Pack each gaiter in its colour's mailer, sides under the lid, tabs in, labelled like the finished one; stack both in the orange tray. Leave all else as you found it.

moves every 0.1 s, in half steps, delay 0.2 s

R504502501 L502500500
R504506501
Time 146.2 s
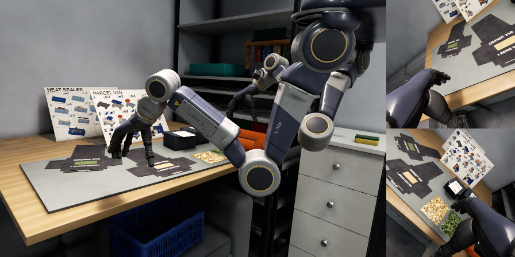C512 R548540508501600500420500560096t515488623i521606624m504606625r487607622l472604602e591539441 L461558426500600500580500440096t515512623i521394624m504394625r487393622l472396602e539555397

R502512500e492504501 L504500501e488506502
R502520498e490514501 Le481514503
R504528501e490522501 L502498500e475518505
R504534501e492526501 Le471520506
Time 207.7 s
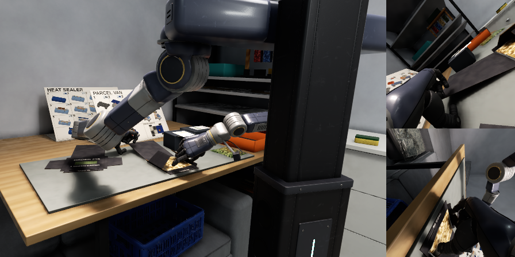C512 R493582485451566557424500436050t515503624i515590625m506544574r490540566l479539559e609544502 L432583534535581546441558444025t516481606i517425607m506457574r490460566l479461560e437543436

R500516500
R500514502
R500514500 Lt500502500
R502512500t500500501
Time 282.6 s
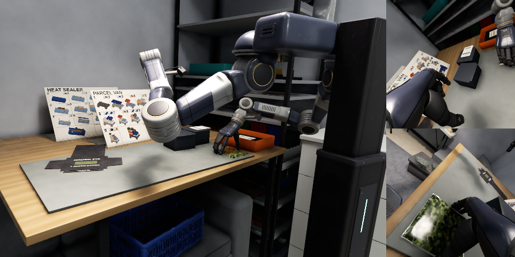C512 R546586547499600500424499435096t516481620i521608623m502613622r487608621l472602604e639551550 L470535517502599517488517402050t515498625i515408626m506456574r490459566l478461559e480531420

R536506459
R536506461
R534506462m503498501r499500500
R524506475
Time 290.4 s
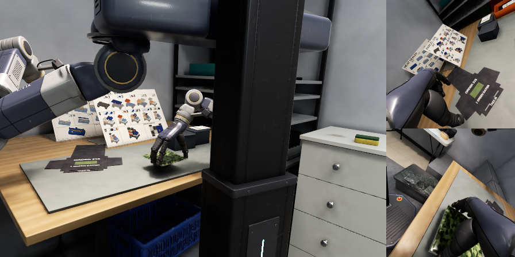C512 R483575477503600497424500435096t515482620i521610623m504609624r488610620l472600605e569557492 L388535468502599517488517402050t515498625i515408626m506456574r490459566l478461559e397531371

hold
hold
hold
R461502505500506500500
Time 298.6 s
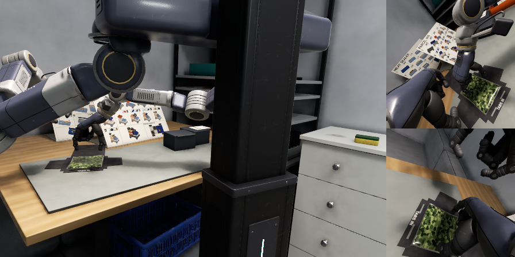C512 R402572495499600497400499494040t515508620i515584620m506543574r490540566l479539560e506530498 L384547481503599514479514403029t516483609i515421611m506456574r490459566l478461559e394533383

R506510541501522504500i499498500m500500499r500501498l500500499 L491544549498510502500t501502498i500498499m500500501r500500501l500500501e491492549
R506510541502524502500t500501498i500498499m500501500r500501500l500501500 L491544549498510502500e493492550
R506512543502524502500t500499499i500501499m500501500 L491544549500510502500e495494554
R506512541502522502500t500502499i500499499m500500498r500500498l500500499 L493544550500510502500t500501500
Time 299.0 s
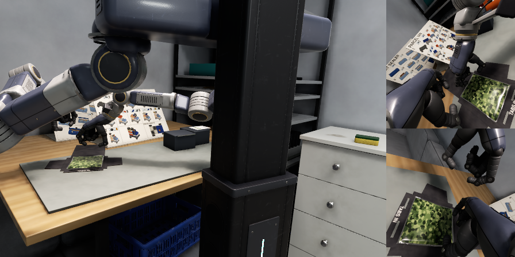C512 R403574505496600498401497511028t516517609i516577610m506543574r490540566l479539559e509531500 L382557493503599512471512405023t516480607i516426608m506457574r490460565l479461559e393533394

R506510541502522502500t500502499i500499499m500499500r500499500l500499500 L493542550498510502500
R506510541502522502500r500500501 L491542549498510502500
R506512541504522503500r500500501l500500501 L491544549498510502500
R507510539504522503500 L493544550498510502500
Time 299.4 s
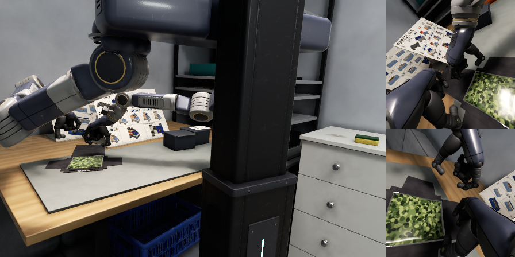C512 R403577514495600500404495528026t516519607i516576608m506543573r490540565l478539559e509531500 L379567504504599510464510407026t517482607i516424608m506456574r490460566l479461560e393532407

R506510541502522502500 L491542551500510502500
R506510541502522502500 L491544551500510502500
R506508531502518502500 L495534538498508502500
R504504513 L500514516
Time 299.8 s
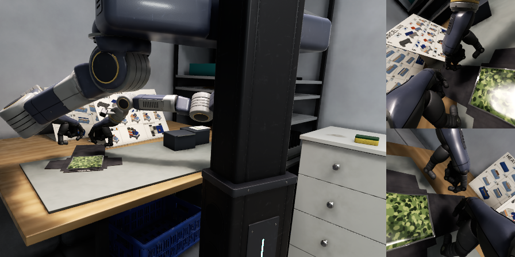C512 R404579524494600503410493544025t516519606i516575608m506543574r490540566l478539560e509531500 L377576515504600508456509411026t516482607i516424608m506456574r490460566l479461560e396529423

L500502500
hold
hold
hold
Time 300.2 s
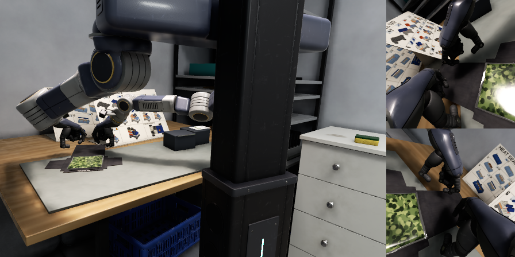C512 R404580527493600504413492549025t516519606i516575608m506543574r490540566l478539560e509531500 L376580519504600507454508412026t516482607i516424608m506456574r490460566l479461560e397528427

R502518500 L504518499
R502532500 L504532499
R502536498 L504534499
R502530498e493498495 L504530499
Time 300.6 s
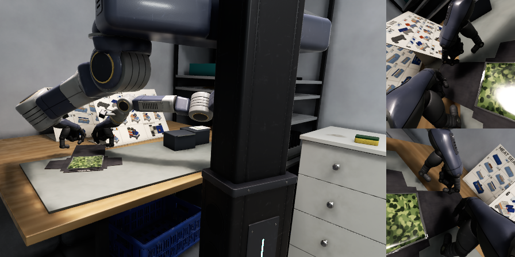C512 R404582527493600504413492549025t516519606i516575608m506543574r490540566l478539560e508532499 L376582519503600507454508412026t516482607i516424608m506456574r490460566l479461560e398529428

R502524498 L504524499
R502516498 L504516499
R502512498 L504512499
R500508498 L504510499
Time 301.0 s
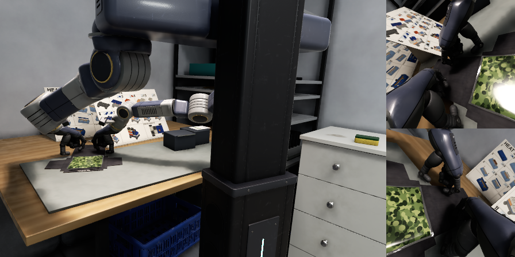C512 R404588527493600504413492549025t516519606i516575608m506543574r490540566l478539560e507532497 L376588519504600507454508412026t516482607i516424608m506456574r490460566l479461560e400531429

R498506498 L510506499
R492506497 L514506502
R491506495 L514506504
R493506495 L514506502
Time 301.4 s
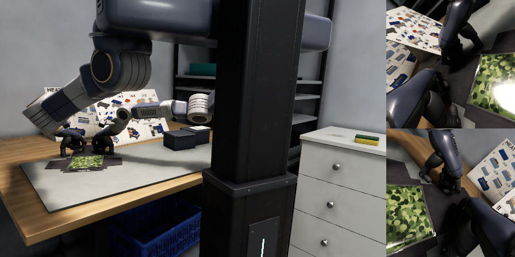C512 R403589527493600504413492549026t515519606i516575608m506543574r490540566l478539560e506532496 L377589519503600507454508412026t516481606i516424608m506456574r490460566l479461560e400531429

R495506491t503500500 L514506498
R498506486t504501500 L513506492e492502485
R503506478 L514506484t505499500
R506506469 L517504476
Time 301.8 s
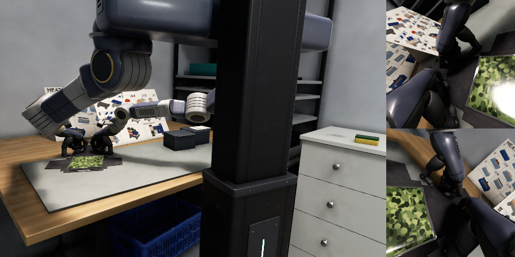C512 R402589526494600504413492549026t512518606i516575608m506543574r490540566l478539560e505532496 L378589519503600507454507412026t512482606i516424608m506456574r490460566l479461560e399532427

R509504461t506500501 L521504469t507500500
R512504455t507500501 L525504463500498498500t508500500
R517504454500498502500t508500501 L528506457500496498500
R521506450500496502500t508500500 L535506454500496498500t508499500
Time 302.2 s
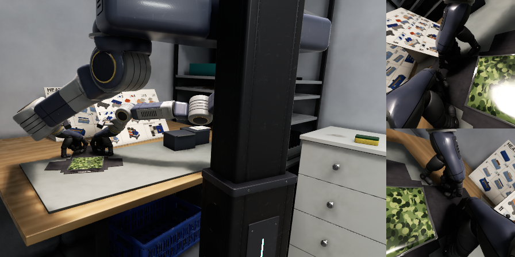C512 R404589521494600504413492549025t512519606i516575608m506543574r490540566l478539560e509535497 L379589513503600507454507412026t513482606i516424608m506456574r490460566l479461560e398536418

R525506453500494500500t509500500 L541506455500494498500t508499500
R528506455500492500500t509500500e529514510 L545506456500490498500t509499500e504524440
R532506460498490502500t509500500 L550506460498488498500
R535506465498488502500t509500500 L554506463498488498500
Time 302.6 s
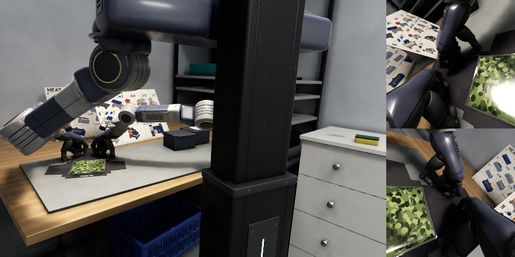C512 R409589513493600504411492545026t514518606i516575608m506543574r490540566l478539560e516539499 L384589504502600508458508410027t514482607i516424608m506456574r490460566l479461560e398542404

R538506471500488500500 L559506470500488498500t509498499
R541506477500488500500 L564506477500486498500
R542506486498486502500t507501500 L567508483501486496500t509497499
R544506492498486502500 L570506490501484496500t509497499
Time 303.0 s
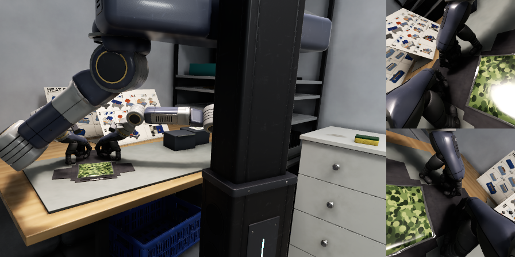C512 R417589508493600504407492537026t517518607i516575608m506543574r490540566l478539560e526544501 L393589496501600508466507406027t515483607i516424608m506456574r490460566l479461560e402547394

R545506498500486500500t506501500 L571506498498484498500t510497499e516518484
R544508502500486500500t505502500e543502512 L570506504500484498500e515516492
R543508508498486502500 L570506508501486496500e519518497
R543508512498486502500t504502500 L571506510501486496500t510496499e520520505
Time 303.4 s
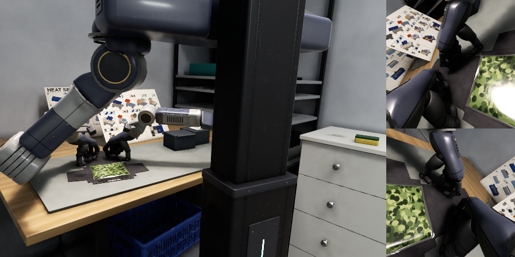C512 R427589508493600503404492526027t518517607i516575608m506543574r490540566l478539560e536546504 L404589494500600507477507403027t515483607i516424608m506456574r490460566l479461560e406551390

R542508514500488502500t504503500 L571506514500486498500e521520509
R542508514500488500500 L568506518502486498500e520520515
R542508516498490500500t503503500 L566506521502488498500t510496498
R542508518498492500500 L566506521501490496500t510495498
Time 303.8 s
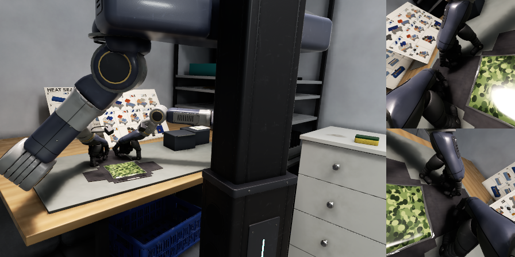C512 R436589512492600502402492516027t518517607i516575608m506543574r490540566l478539560e545546505 L415589496500600507486507401027t515483607i516424608m506456574r490460566l479461560e410555391

R542508518500492502500 L565506523501492496500t510495498
R540508518500494502500t504504499 L565506527502494498500
R540508520 L565506529502496498500
R542508520 L562506531
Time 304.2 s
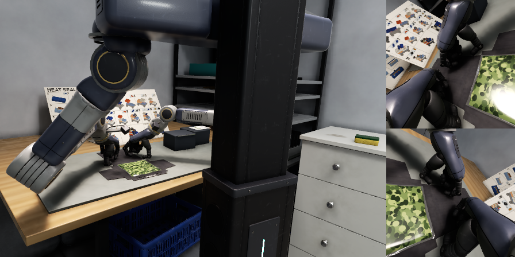C512 R446589517492600502401492510027t516517607i516575608m506543574r490540566l478539560e554547505 L425589500500600507493507401026t516482606i516424608m506456574r490460566l479461560e413558396

R542508520 L562506533
R540506520e531498498 L562506533
R540506520e529496498 L560506531
R538506519e527498496 L558506532
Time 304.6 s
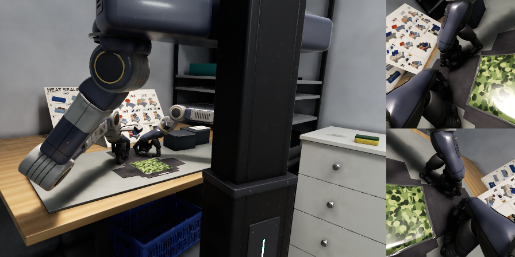C512 R455589524492600502401492509026t516518606i516575608m506543574r490540566l478539560e561547504 L434589506500600507493507400026t516482606i516424608m506456574r490460566l479461560e414558404

R534506517 L554506530
R530506514 L551506527
R523506511 L545506522
R517506506 L538506519t509495499e502494529
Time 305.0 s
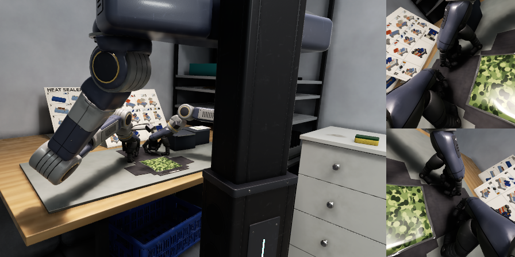C512 R463589530492600502401492509026t516518606i516575608m506543574r490540566l478539560e567547503 L443589512500600507493507400026t517482606i516424608m506456574r490460566l479461560e415558411

R512506502t506504500 L532506515
R508506499 L527506512
R506508499 L520506505
R506506501 L510506499
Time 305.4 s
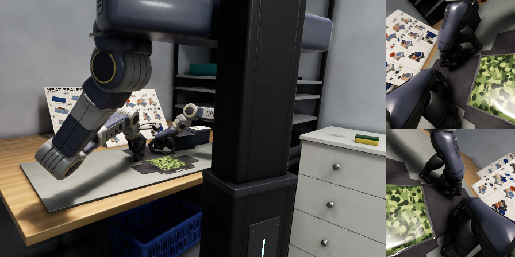C512 R468589533492600502401492509026t515518606i516575608m506543574r490540566l478539560e569547502 L447589515500600507493507400027t516482607i516424608m506456574r490460566l479461560e415557415

R508502501 L505502495
R512496504t505503500 L503496492
R510480503 L501480492500498500500t505495499
R508464501t502502500 L497464490t503497499
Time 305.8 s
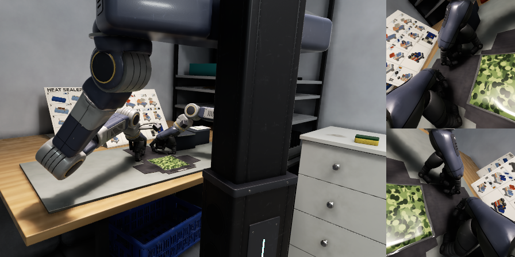C512 R469589534492600501401492509024t519520606i516575608m506543574r490540566l478539560e570547502 L447589515500600508493508401025t521481606i516425608m506456574r490460566l479461560e415557414

R514462498500498500500 L498462484500500500500
R521470495500494500500t497499500 L499470478500504500500t495501501
R528482490500484500500t496497500e517482506 L504482470500516500500t492504501
R532494486500472500500t496497500 L507494467500528500500t492504501
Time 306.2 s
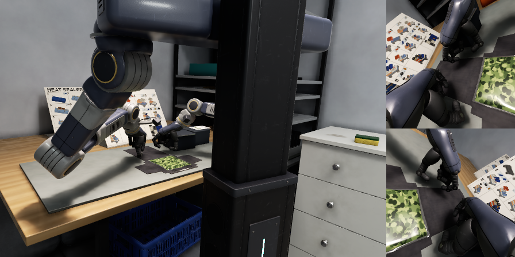C512 R472582534492600501401492508023t521522607i516575608m506543574r490540566l478539560e573545503 L447582512500600508493508401022t525477605i516424608m506456574r490460566l479461560e414556413

R537500483500466500500t497498500 L509500461500534500500e480488473
R541502481500466500500 L512502455500534500500e478488471
R543502480500466498500 L511502451500534500500
R543500478500466498500 L513502451500534500500
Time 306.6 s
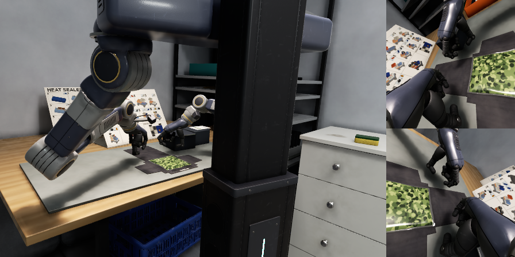C512 R479580531492600499401492487025t517519607i516575608m506543574r490540566l478539560e577543502 L449580505502600508472508404025t517481606i516424608m506456574r490460566l479461560e410555406

R543500478500466500500 L513500453500534500500
R543502480500466500500 L513502453498534500500
R543502480500466498500 L513502453498534500500
R543500480500466498500 L513502453498534500500
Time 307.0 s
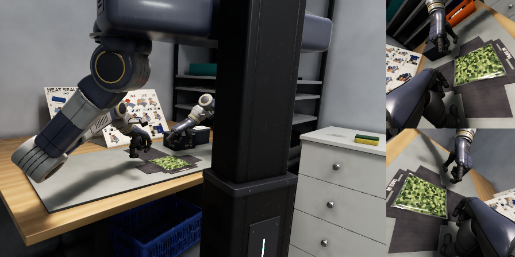C512 R489580527492600498408492462026t516519607i516575608m506543574r490540566l478539560e580543501 L452580495504600507449508415026t517481606i516424608m506456574r490460566l479461560e408553400

R543502480498466500500e511484508 L511502453500534500500
R539502479498468500500 L510502455500532500500
R524502487500480498500 L508500473500520500500
R509502495 L503502490
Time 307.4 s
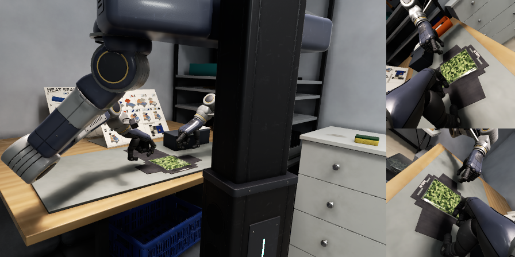C512 R499580523493600496421492439026t516519607i516575608m506543574r490540566l478539560e583541501 L454580485505600506428508431026t517481606i516424608m506456574r490460566l479461560e406552395

hold
L500502498
hold
hold
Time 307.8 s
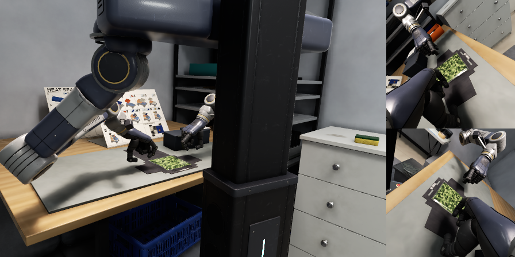C512 R501580522494600495425493434026t516519607i516575608m506543574r490540566l478539560e583540502 L455580482505600505424508435026t517481606i516424608m506456574r490460566l479461560e406552395

R498500498
L498504498
R498502498
L500502498
hold
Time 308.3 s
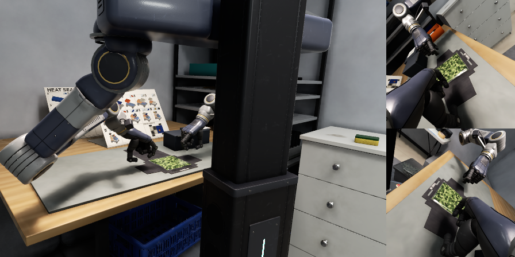C512 R500580522494600495425493435026t516519607i516575608m506543574r490540566l478539560e583540502 L455580482505600505425508435026t517481606i516424608m506456574r490460566l479461560e406552394

hold
R498502498 L499502496
R494502497 L495502495 B499498499
R486500496 L489502494498498500500 B499496497
R482500496500498500500 L485502492 B499495494
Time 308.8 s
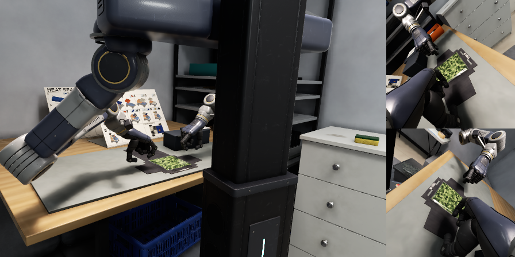C512 R500580522495600495425493435026t516519607i516575608m506543574r490540566l478539560e583540502 L455580482506600505424508435026t517481606i516424608m506456574r490460566l479461560e407552394

R477502495500496500500 L481502489500498500500e492490485 B498493493
R471502494500496500500 L473502488500496502500 B497492492
R465500491500496500500 L470500486500496502500 B497490490
R459500490500496502500 L466500483500496500500 B496489489
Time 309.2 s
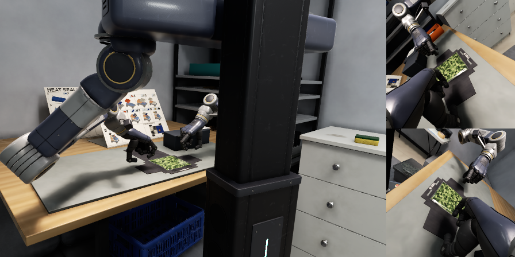C512 R500580522495600495425493435026t516519607i516575608m506543574r490540566l478539560e584540504 L454580482505600505425507435026t517481606i516424608m506456574r490460566l479461560e409551393

R455502490500496502500 L462502483500494500500 B496488488
R453502489500494500500e462488523 L460502480500494500500 B496487487
R449502489502494500500e460484525 L458502480500496500500 B495486486
R447502491502494500500 L454502480500494500500 B495485485
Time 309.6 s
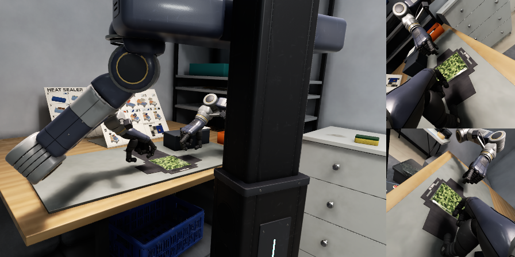C512 R499580521495600495425492434026t516519607i516575608m506543574r490540566l478539560e585539506 L454580482506600505425507434026t517481606i516424608m506456574r490460566l479461560e414551392

R447500489500494500500 L455502478500494500500 B495485485
R445500488500494502500 L452502479500494500500 B495485485
R445502488500494502500 L452502479500494500500 B495485485
R445502488500494500500 L454502480500494502500 B495485485
